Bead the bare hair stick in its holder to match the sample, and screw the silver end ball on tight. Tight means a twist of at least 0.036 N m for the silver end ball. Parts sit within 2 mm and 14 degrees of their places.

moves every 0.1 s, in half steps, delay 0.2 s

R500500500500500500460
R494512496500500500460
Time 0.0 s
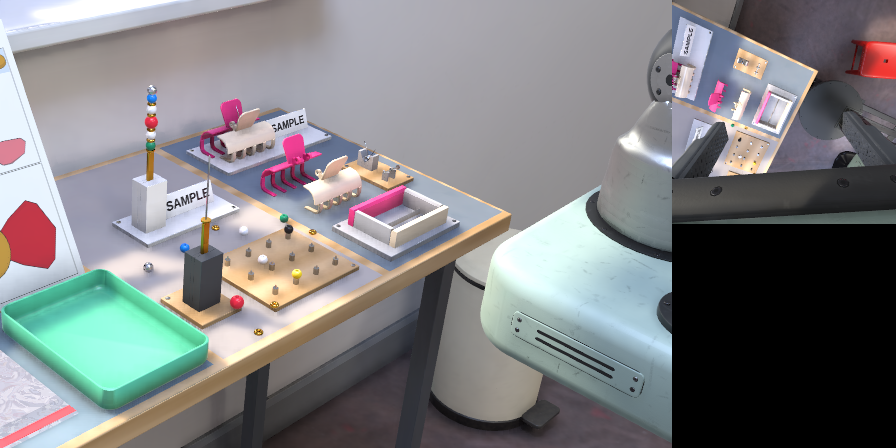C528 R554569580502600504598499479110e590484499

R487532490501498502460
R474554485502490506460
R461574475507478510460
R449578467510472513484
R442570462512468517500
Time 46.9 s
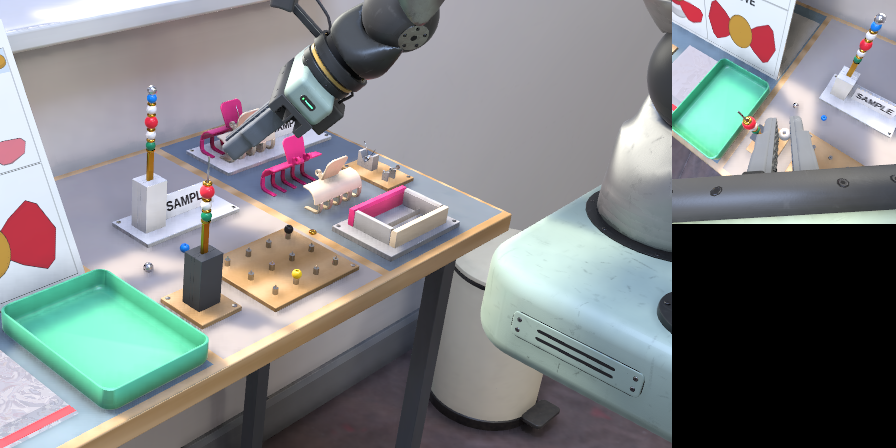C528 R483616503431572500500501600011e555493473

R478490468499484503500
R488498483
hold
R500500500
hold
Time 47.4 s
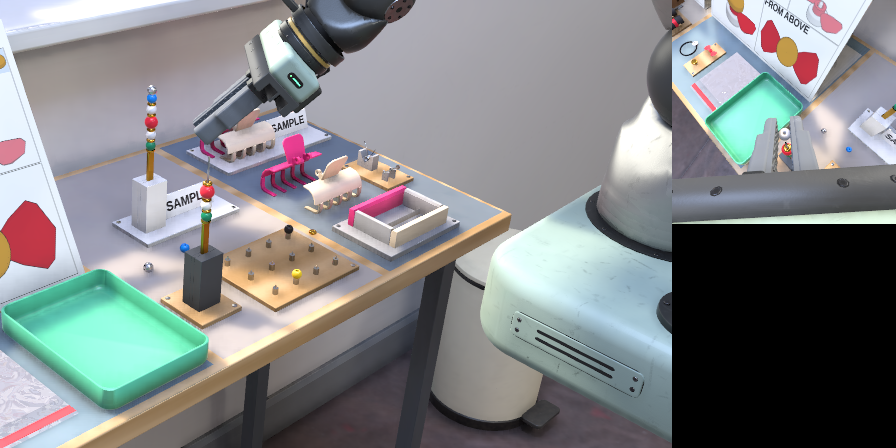C528 R477611495430570488484500599011e557492474

R500502500
R503510501
R505520502
R504520500
R502516499
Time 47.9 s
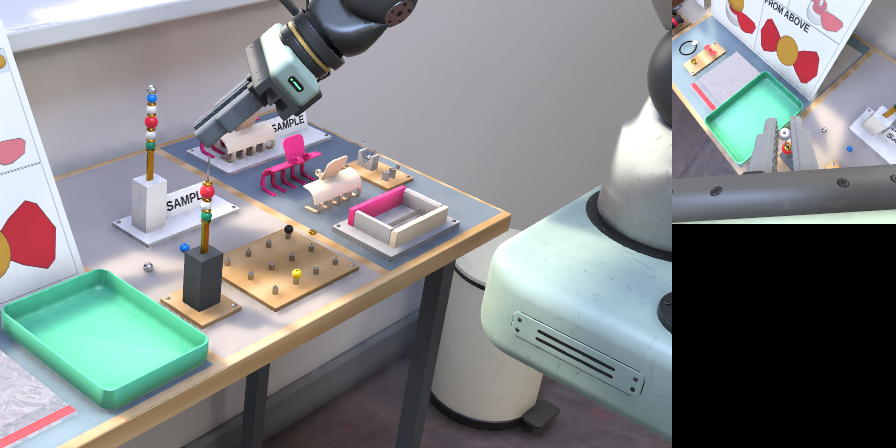C528 R478613495430570488484500599011e554493473

R500516500
R500518500
R500526500
R500534500
R500526500
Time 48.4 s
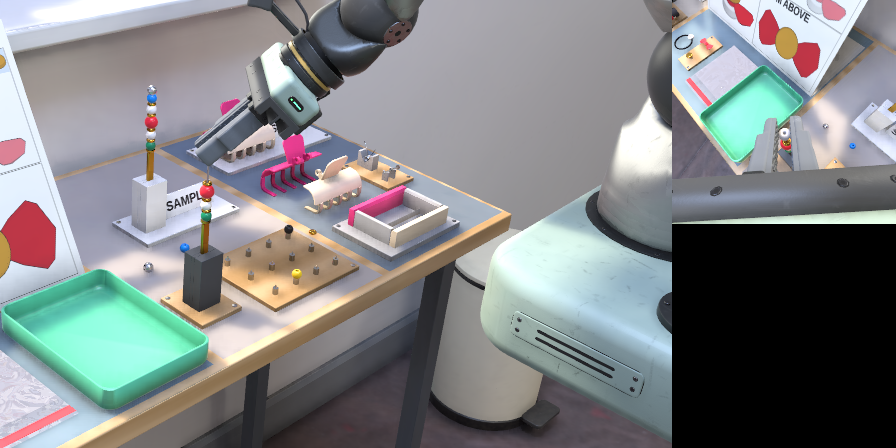C528 R478618495430570488484500599011e548497471

R500514500
R500506500
hold
hold
R500500500500500500511
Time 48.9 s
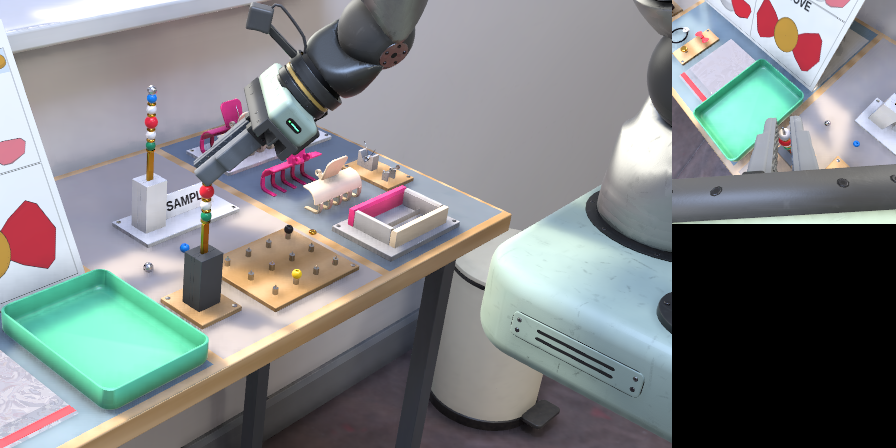C528 R478622495430570488484500599011e544500469

hold
hold
hold
R504500500
R520500507
R538502518
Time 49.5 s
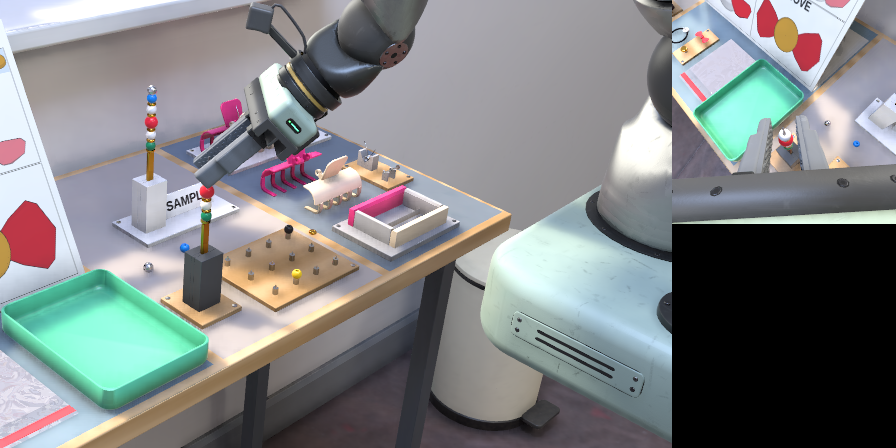C528 R478622495430570488484500599022e544500470

R548520540
R550542561500498500500
R549558573
R548562577
R546562578
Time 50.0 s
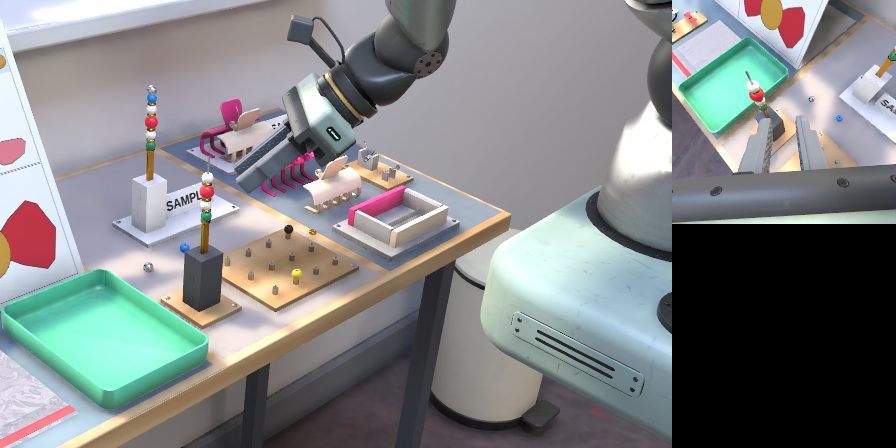C528 R491631508430570488483500599022e534507477

R545560579500498500500e433582572
R546558582
R544554583
R537548582
R530542574
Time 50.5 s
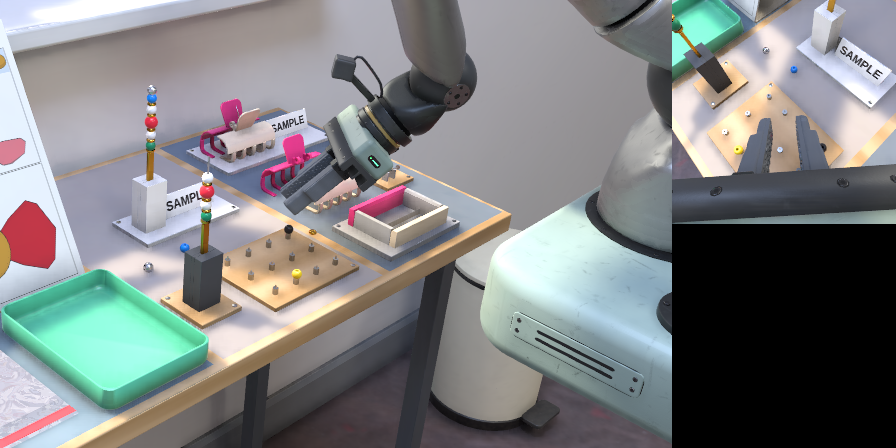C528 R504647530430570487482500598022e517529499

R520532557
R510520535
R504510515
hold
hold
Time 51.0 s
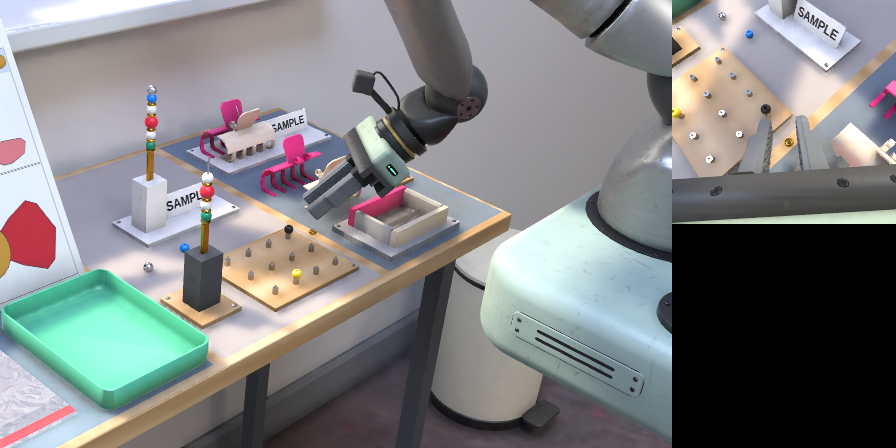C528 R509655543430570487482500598022e515539512

R500500500
R500504500
R500518500
R499532498
R500530500
R500524500
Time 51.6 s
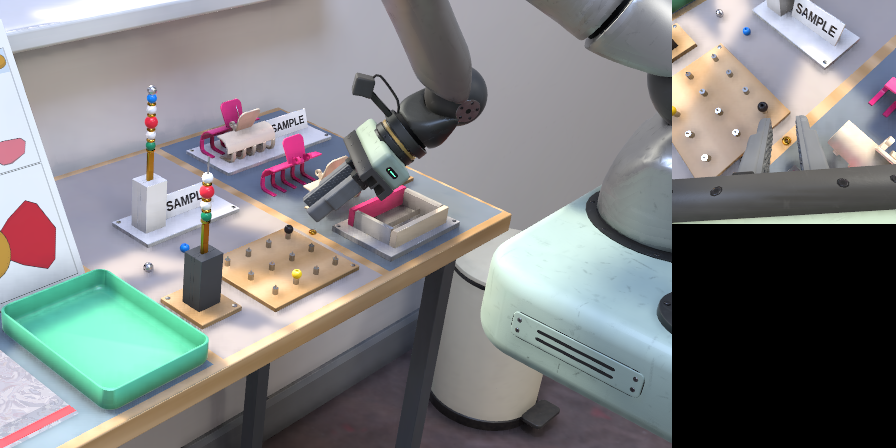C528 R509657544430570487482500598022e514543514

R500516500
R500510500e494512496
hold
hold
hold
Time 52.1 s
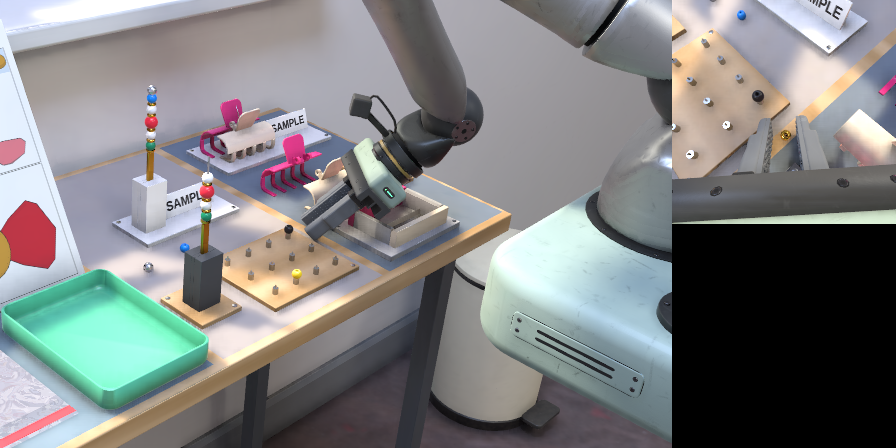C528 R509662543430570487482500598022e513547514

R500502500500500500486
hold
hold
hold
R495494493
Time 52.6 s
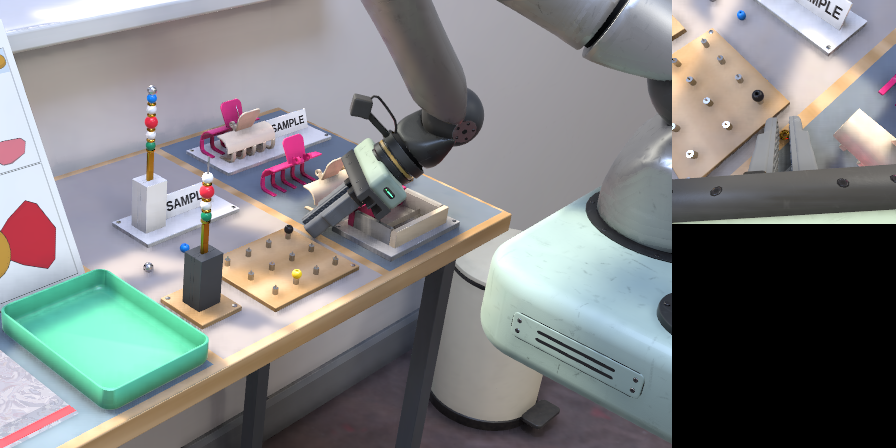C528 R509662543430570487482500598010e513547514

R485478485
R472460471
R461444454
R453434442
R455428435
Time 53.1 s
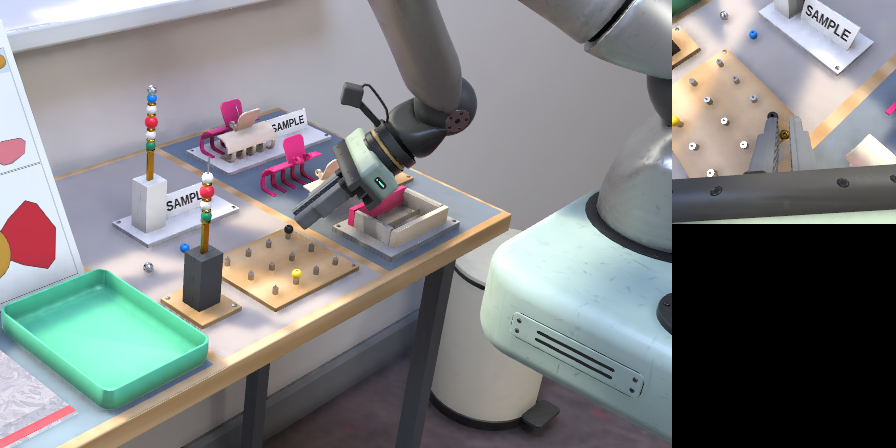C528 R503654537430570487482500598010e515537505

R458426433
R463424433e556412422
R465424434
R466424432500502500500
R466424432
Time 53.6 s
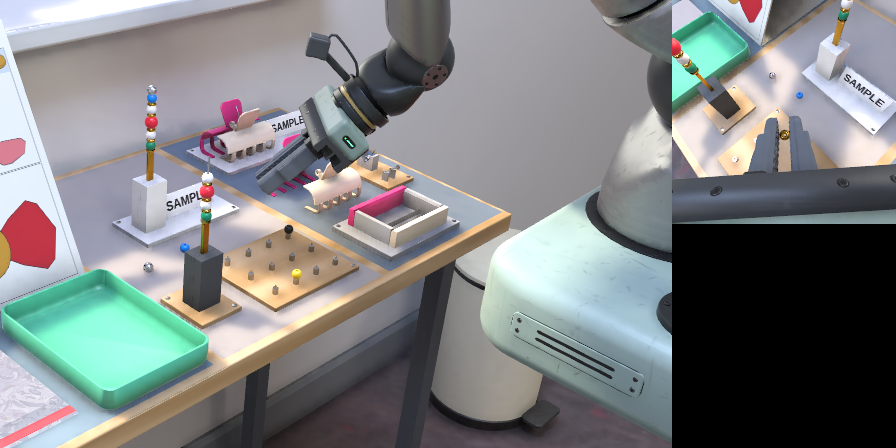C528 R491633519430570488482500598010e529512484

R463426433
R462432436
R463440440
R467456449
R473474462500500500500
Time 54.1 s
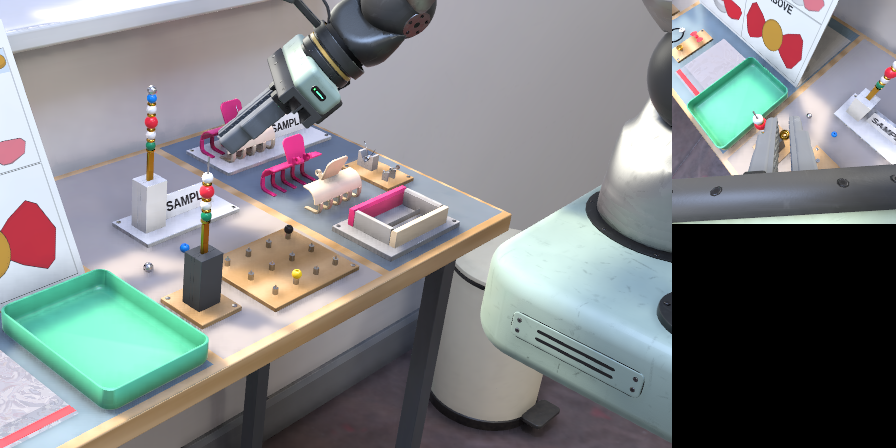C528 R481614500430570488483500599010e553494474

R484490478
R492496492
hold
R500500500
hold
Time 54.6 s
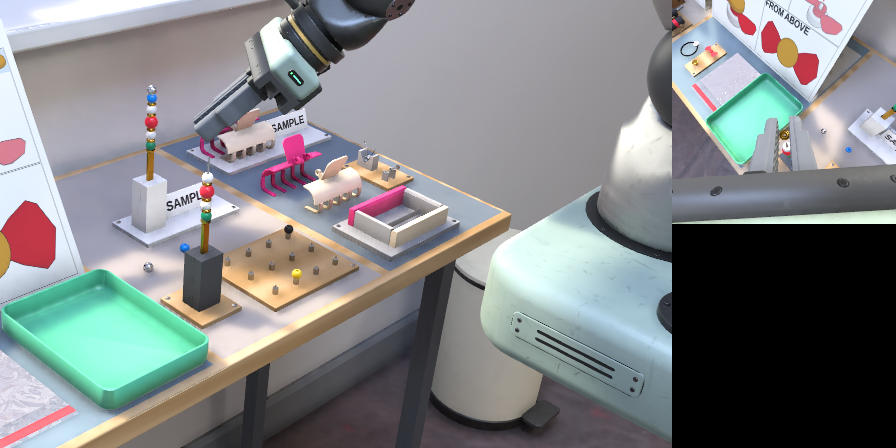C528 R477610495430570488484500599010e557492473

R502508499
R503520501
R503526501
R503520501
R502516499
R500516500
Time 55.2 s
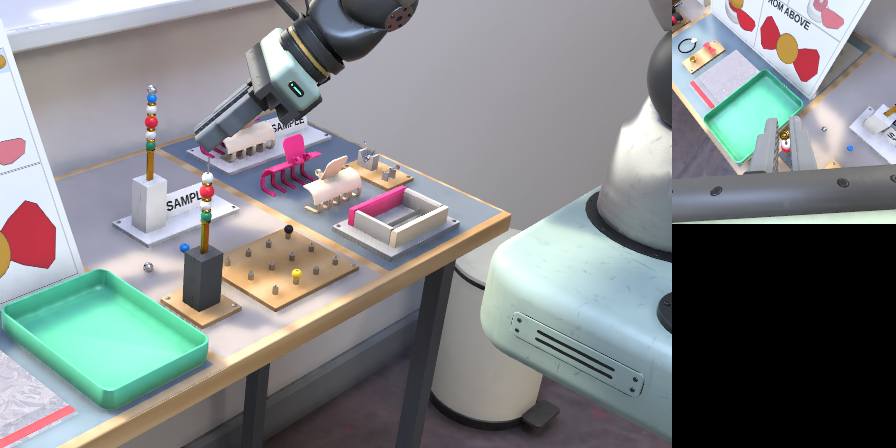C528 R478614495430570488483500599010e552495471

R500520500
R500524500e471520484
R500520500
R500510500
hold
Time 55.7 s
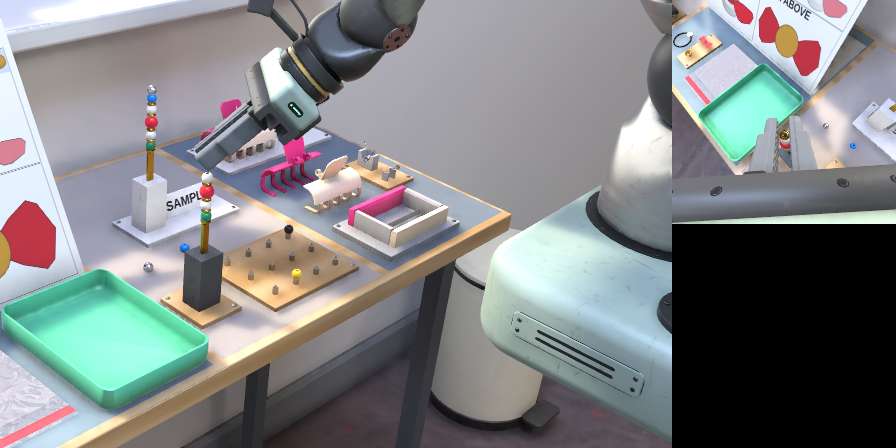C528 R478620495430570488483500599010e546499468

hold
hold
R500500500500500500512
hold
hold
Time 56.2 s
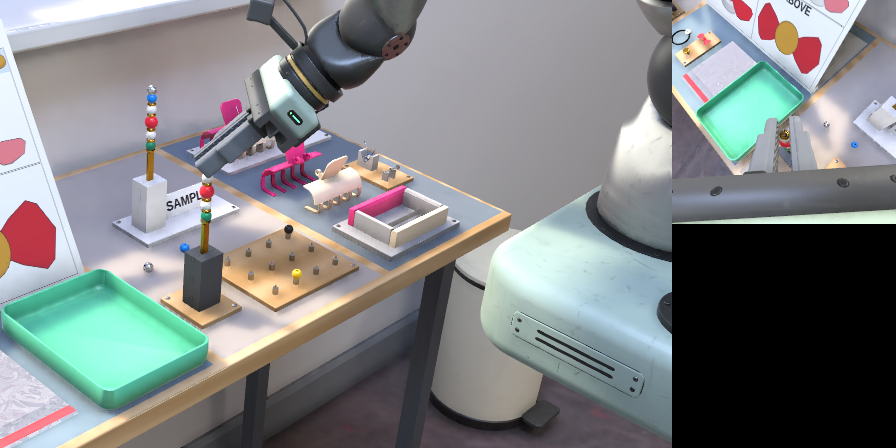C528 R478620495430570488483500599022e546499468

hold
R510500502
R529504507
R538520523500502500500
R531546541500506500500
R509566557501510502500
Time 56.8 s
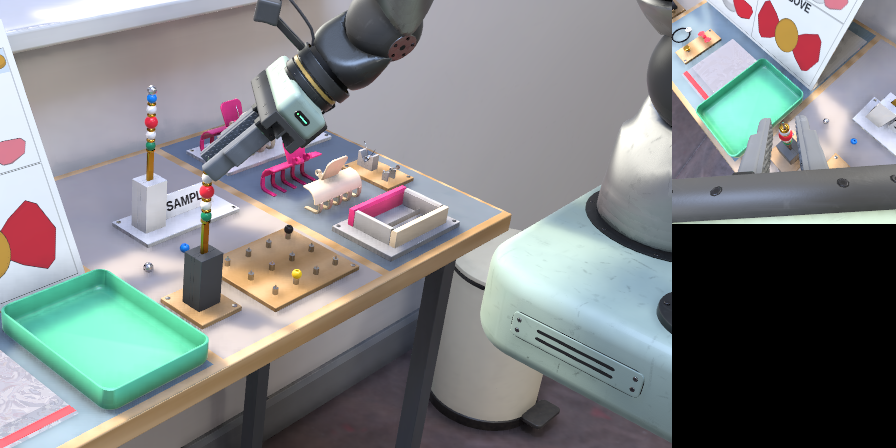C528 R482621496430570488484500599022e544500469

R484574565500514504500
R466574567500516504500
R455572567500516504500
R452566562501516506500
R454560555500514504500
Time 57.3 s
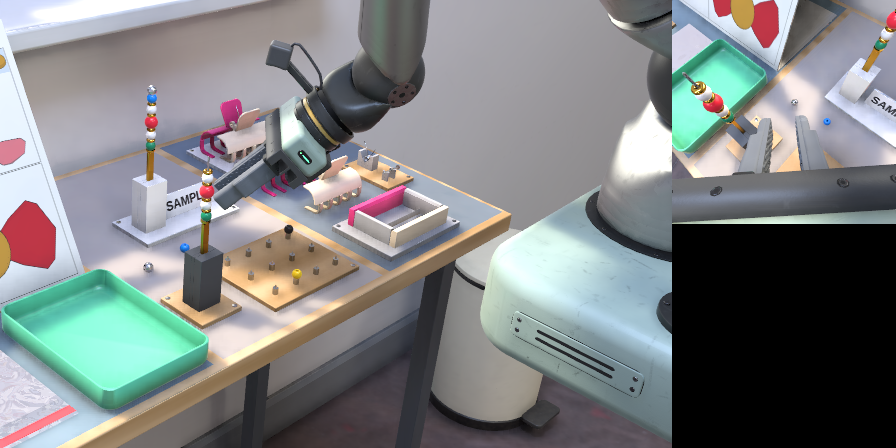C528 R480640513427568497495500600022e521522474

R463550540499510503500
R478538525501506502500
R488522514501504502500
R495508504
hold
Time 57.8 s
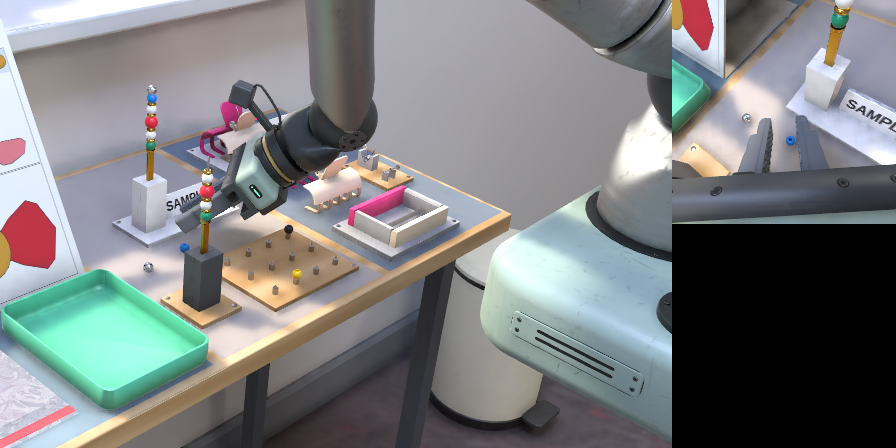C528 R470654524425566504505500600022e512536479

hold
hold
R500518500
R500532500
R500532500
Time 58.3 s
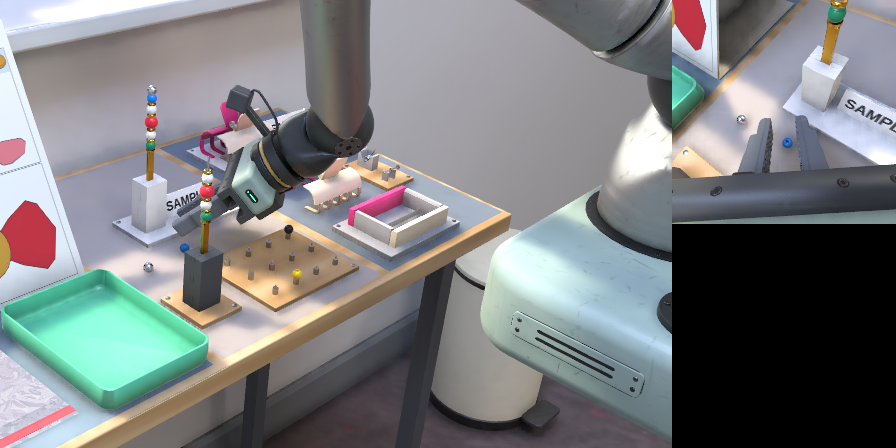C528 R470655525425566504506500600022e511538479

R500522500
R500516500
R500510500
hold
hold
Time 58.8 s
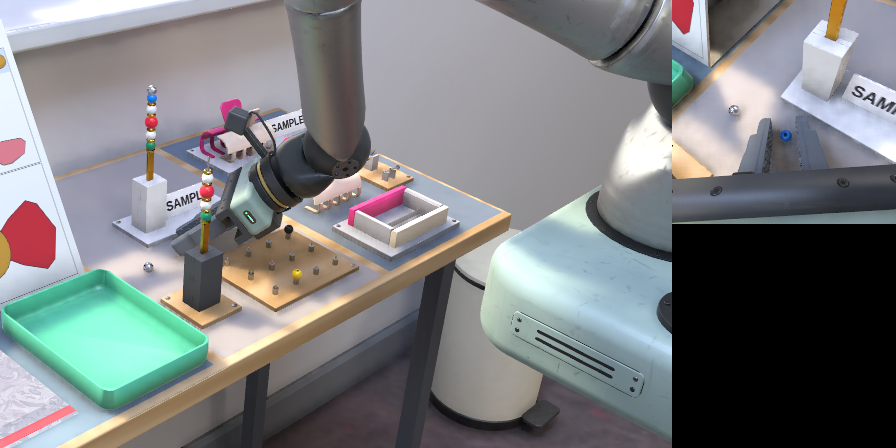C528 R470662525425566504505500600022e509544479

R500500500500500500487
hold
hold
hold
R501496497500500500497
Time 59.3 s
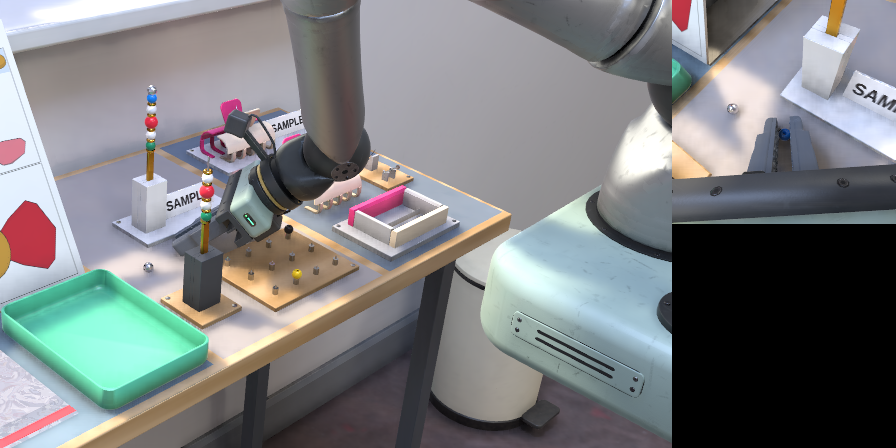C528 R470662525425566504505500600011e509544479

R502482495500498500500
R505462491500496500500
R509438481500492500500
R510418472500486500500
R507408466499482498500
R505406461499482498500
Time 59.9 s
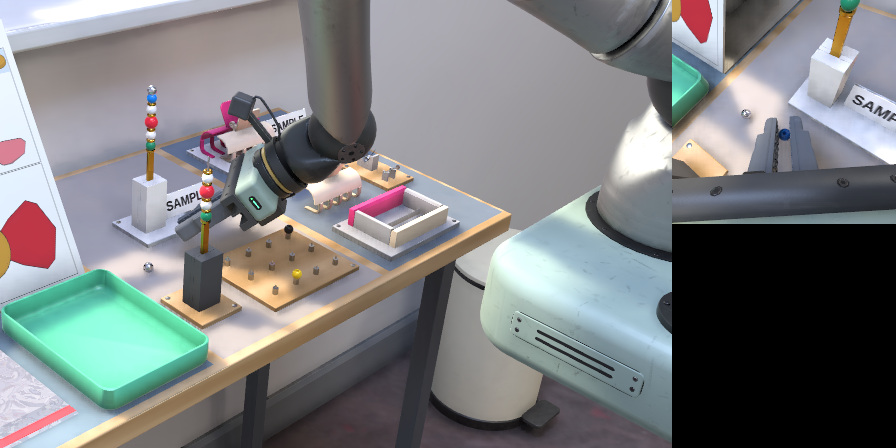C528 R471651521424566500501500600010e515531477

R503406457502480499500
R504408455500478500500
R507410451500480500500
R510414448500480500500
R515428444498482501500
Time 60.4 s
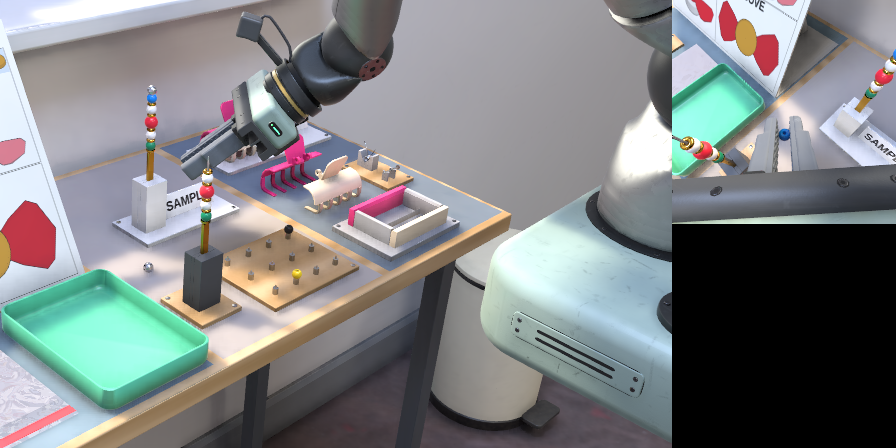C528 R473625510426566486482500598010e536506475

R518448446498486501500
R515474454500490500500
R512492467e519490488
R506500484500498500500e504498489
R502500495
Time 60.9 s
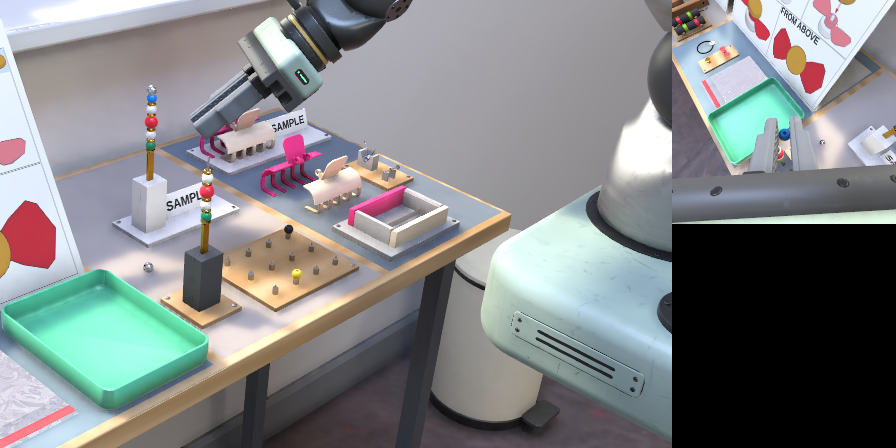C528 R477610496428566477469500595010e551495473

hold
hold
R502512499
R503522501
R501520502
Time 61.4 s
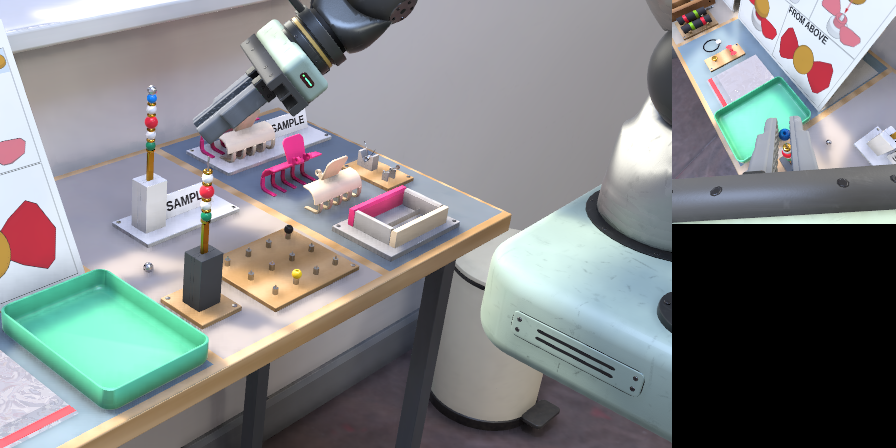C528 R478611494428566476469500595010e550495473

R501514502
R500516500
R500518500
R500518500
R500518500
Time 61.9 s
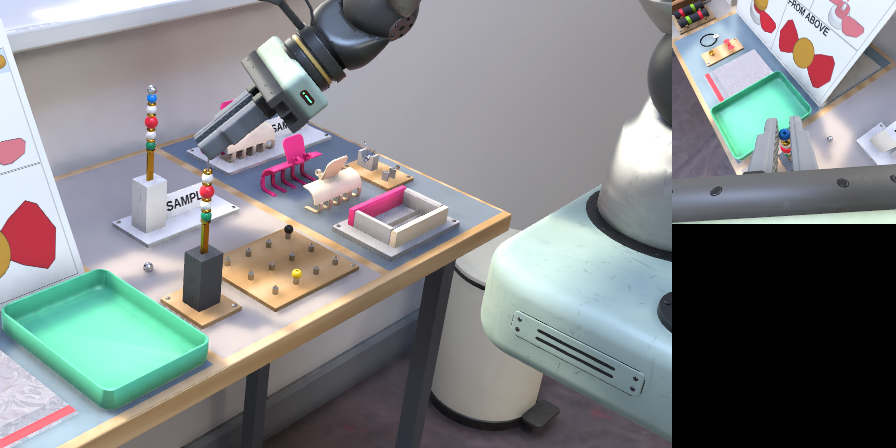C528 R478616495428566476469500595010e545499472

R500510500
hold
hold
R500500500500500500512
hold
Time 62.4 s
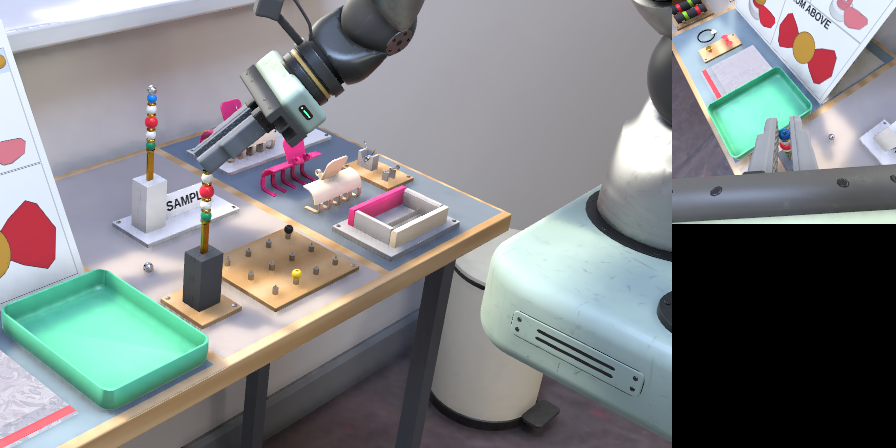C528 R478619495428566476469500595010e542501471

hold
hold
R509494505
R522484515503498497500
R519480529511492491500
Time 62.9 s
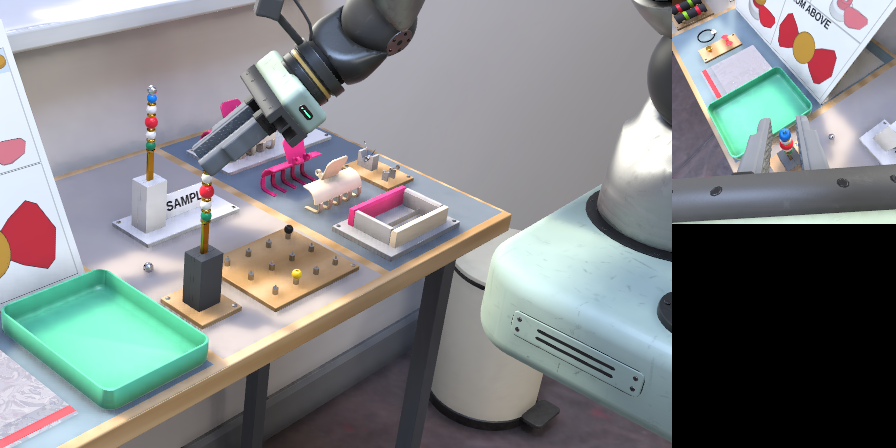C528 R478619495429566476468500595022e543500472

R499482544517488484500
R478498551522484480500
R465522545523482477500e469522494
R460540533525482476500e449538483
R462546523523480477500e445544478
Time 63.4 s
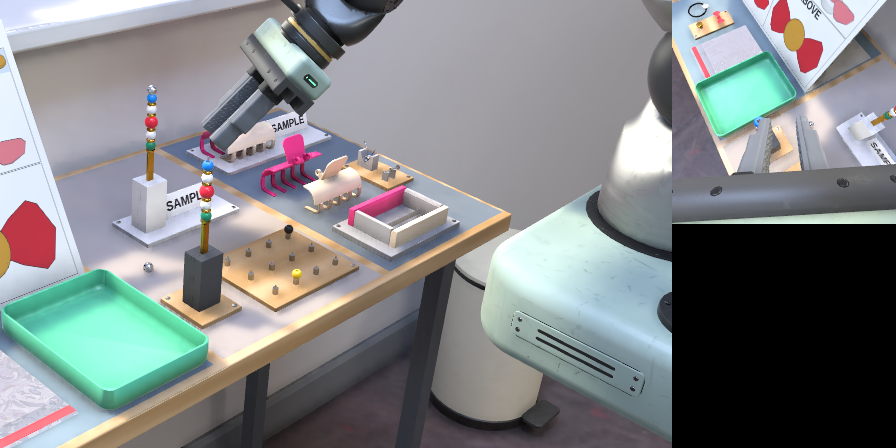C528 R478616505440578480458491590022e545499475

R468548518520480476500
R471554514520480476500
R472556512520478476500
R475556508518478475500
R478560505515478474500
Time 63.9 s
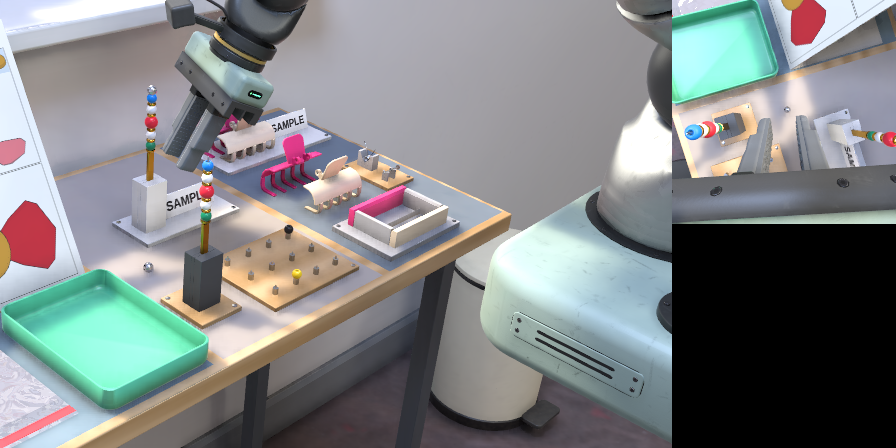C528 R469630511464592488438486577022e529513469

R482562503515478474500
R486564502513478475500e454580470
R488568498511478476500
R492562497509480481500
R497546499507486486500
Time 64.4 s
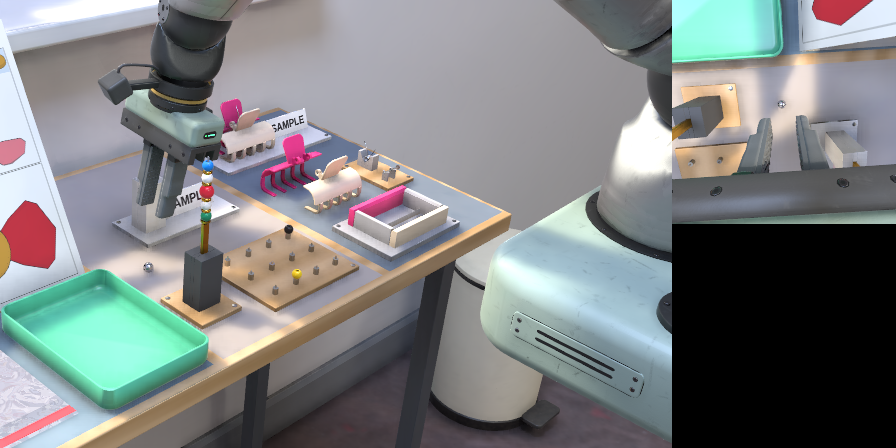C528 R463647512490599496420494560022e515535461

R502526499503494492500
R499510498501498497500
R500502500
R500500500
R500500500500500500500
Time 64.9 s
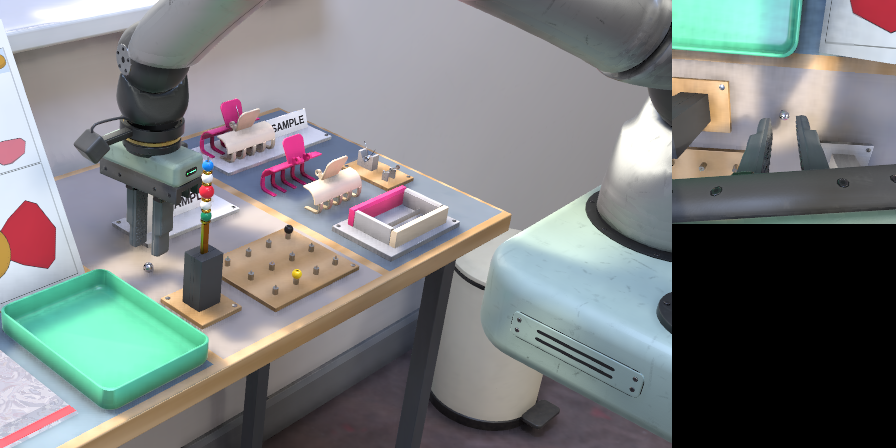C528 R463656512500600500415500553022e512542460

R500508500
R500526500
R500532500
R500526500
R500518500
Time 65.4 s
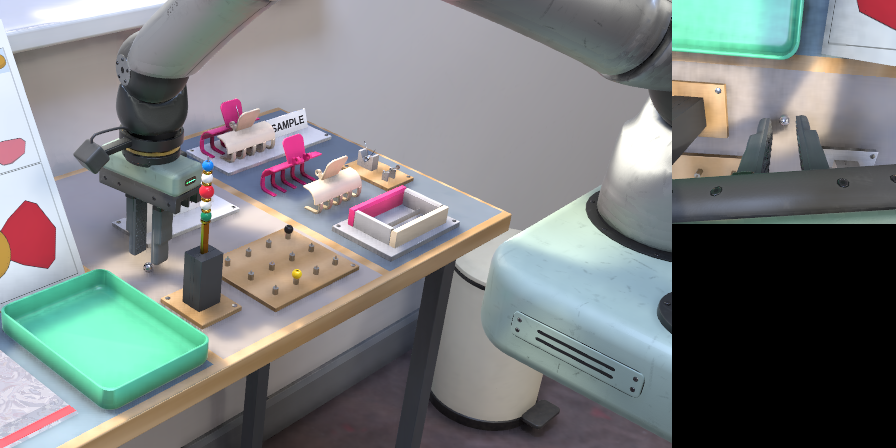C528 R463661512500600500415500553022e511545461

R500512500
R500506500
hold
hold
R500500500500500500486
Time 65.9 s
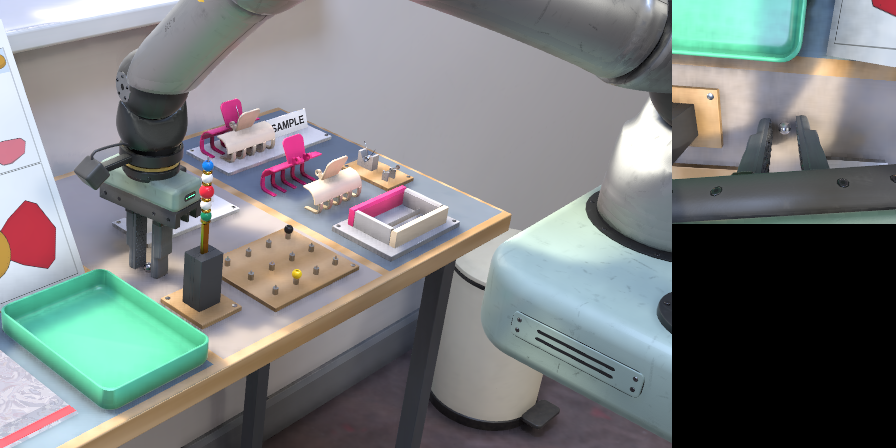C528 R463664512500600500415500553022e510547462

hold
hold
hold
R502490499500498500500
R506474498500496500500
R510454498500488500500
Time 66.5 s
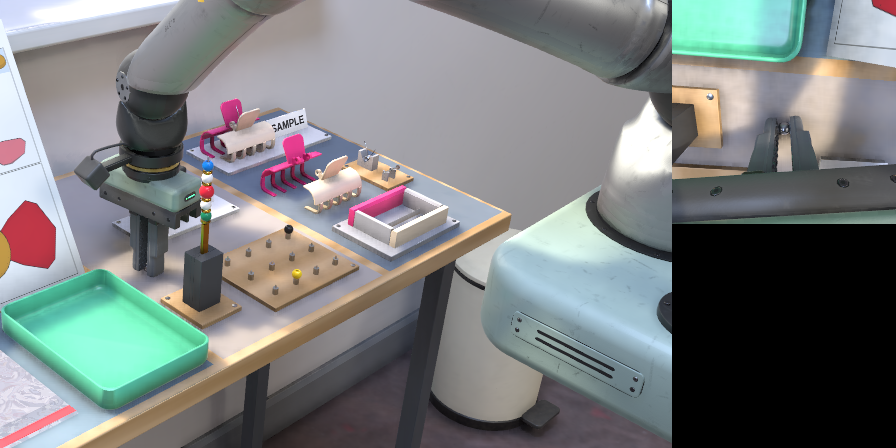C528 R463663512500600500415500552011e511546461

R514438496500476500500
R515430496500470500500
R517432495500466500500e529448492
R515436494499466498500
R514438492499466498500
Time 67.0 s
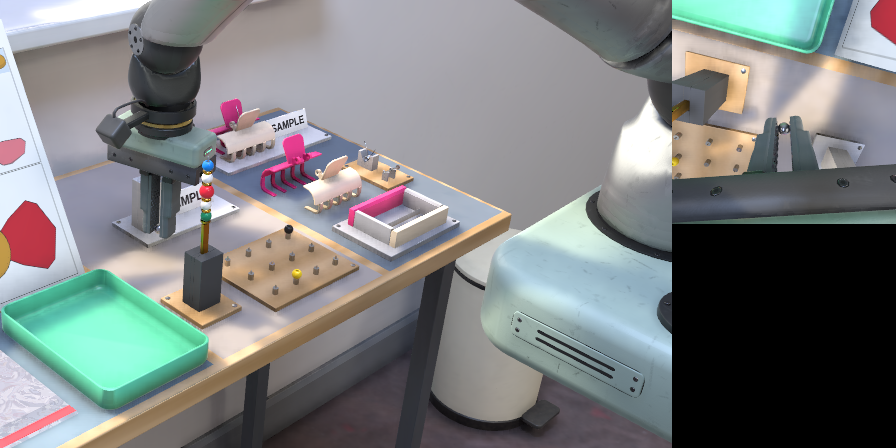C528 R467646511499600500405499531011e517532460

R512438493500466500500
R513440490500466500500
R514440487502466499500
R515440485502466499500
R517442478499466498500
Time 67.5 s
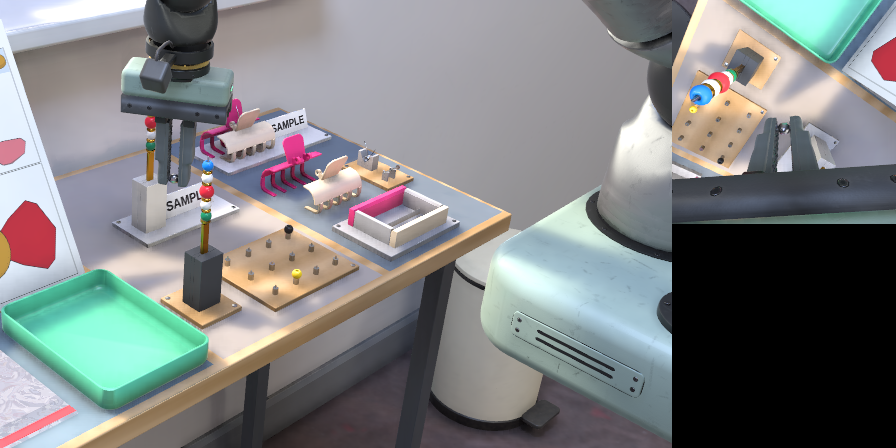C528 R470629508499600500400499498011e527518459

R519444474499466498500
R523448468500468500500
R528456460500470500500e548462486
R527470462499476498500
R522486471499484498500
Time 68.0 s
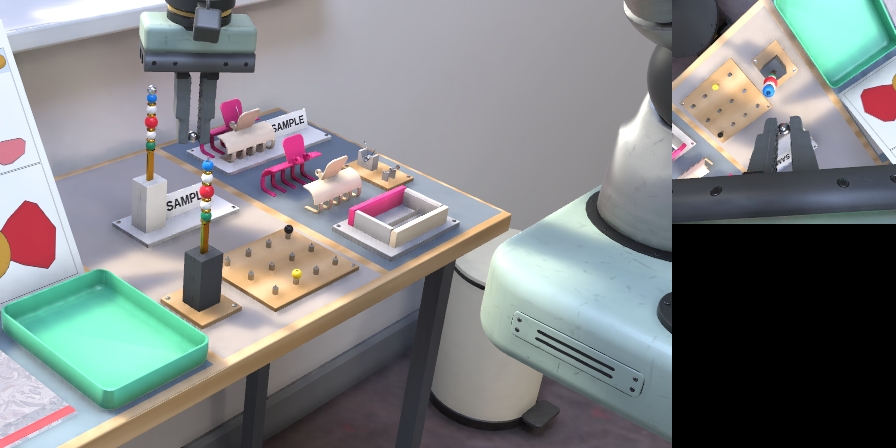C528 R477614500499600500406499467011e540506458

R514498483500492500500
hold
hold
hold
hold
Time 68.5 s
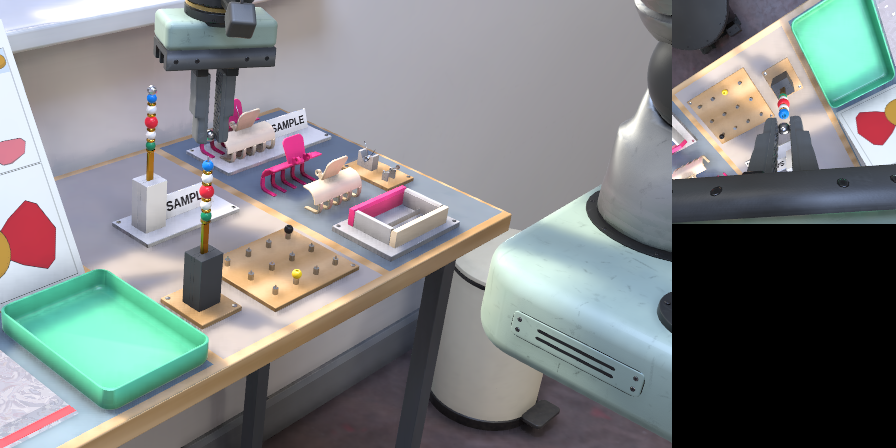C528 R480612495500600500409500459011e544503457

R502510499
R501520497
R499520498
R499516498
R500512500
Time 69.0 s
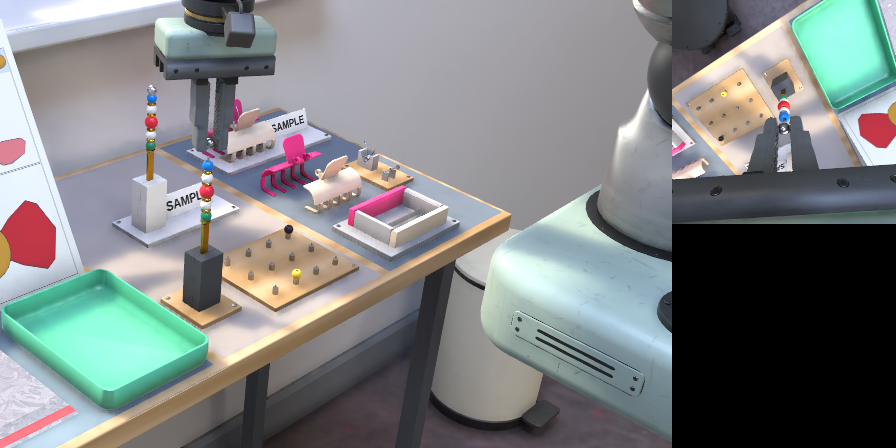C528 R480616495500600500409500459011e543504457

R500508500
R500506500
R500506500
hold
hold
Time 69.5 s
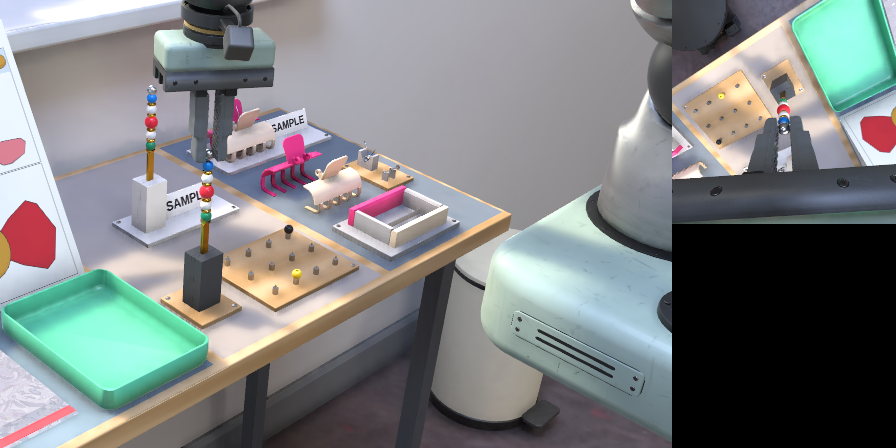C528 R480618495500600500409500460011e542505457

R500502500500546500500
R500502500500592500500e492524462
R499502498500606500500
R499502498500608500500
R500502500500608500500e488532457
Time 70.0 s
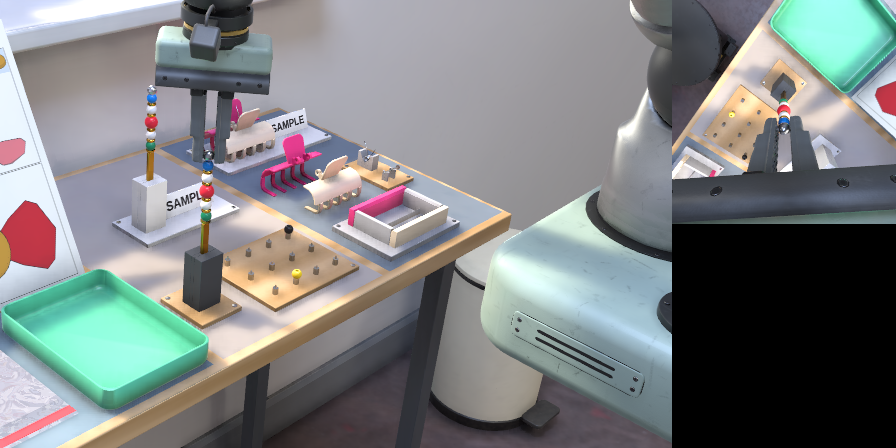C528 R480618495500600500401500514011e541509450

R498502501500608500500
R498502501500608500500
R500502500500606500500e490538461
R500502500500606500500
R499502498500608500500
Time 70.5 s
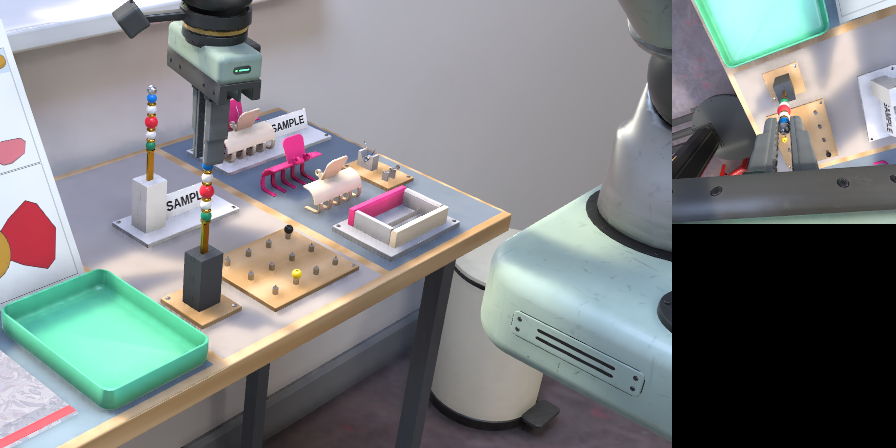C528 R480618495500600500461500592011e538518439

R500502500500608500500e490540467
R500502500500608500500
R500502500500608500500
R500502500500608500500e491542473
R500502500500606500500
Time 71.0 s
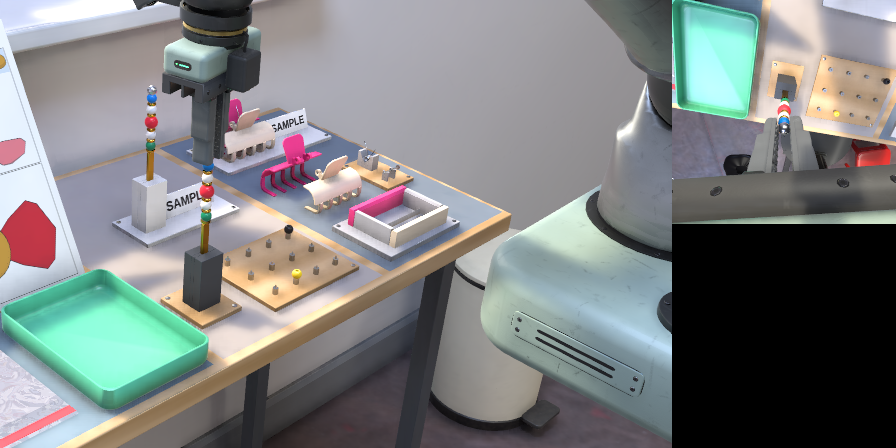C528 R480618495500600500560500580011e535528431

R500502500500606500500
R500502500500608500500e491540480
R500502500500608500500
R502502499500606500500e493538483
R502502499499606498500
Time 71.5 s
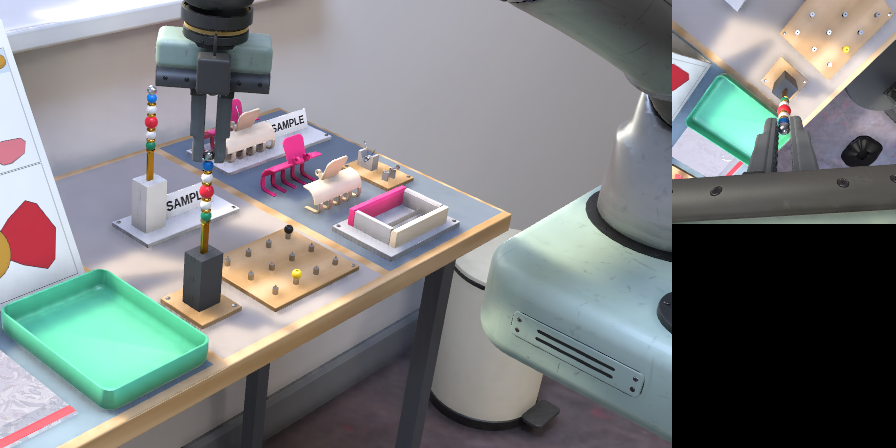C528 R480618495500600500599500488011e533538425

R500502500499608498500
R500500500500608500500e494534487
R499500498500606500500
R499502498500606500500e494532492
R500502500500608500500
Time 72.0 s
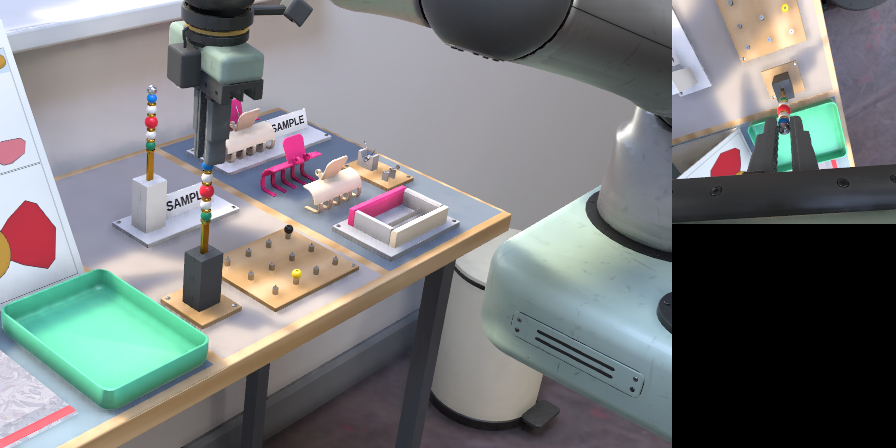C528 R480618495500600500540500409011e532548422

R501500497500608500500e495528493
R501500497500608500500
R499500498498598501500e496524495
R500500500498560501500
hold
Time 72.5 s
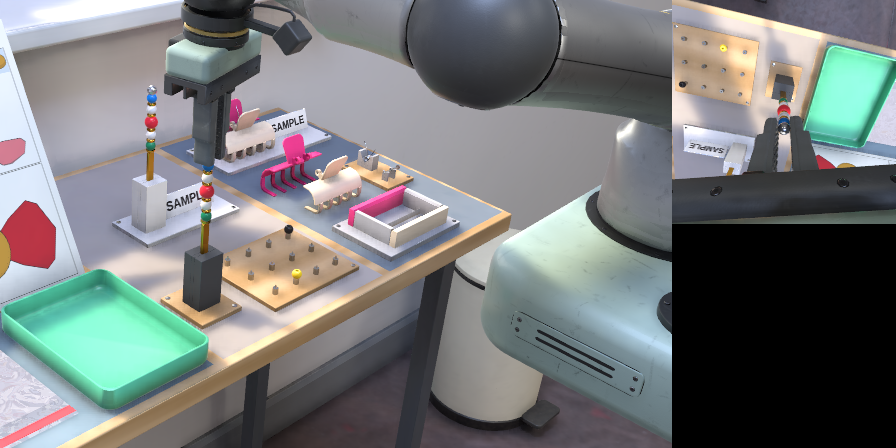C528 R480618495500600500444500417011e531555420

hold
R500500500500500500500
hold
R500500500500500500511
hold
hold
